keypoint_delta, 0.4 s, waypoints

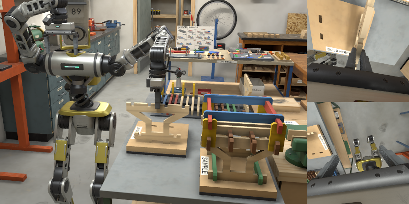R -388 256 1411, 0 100 0, -99 0 11, 110. L 22 450 1284, 1 100 0, -14 0 -99, 12. Base. Camera 661, 0 32 95, 100 -1 0

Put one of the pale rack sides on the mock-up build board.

R500500499 L500511501502499513499499490 B500500500
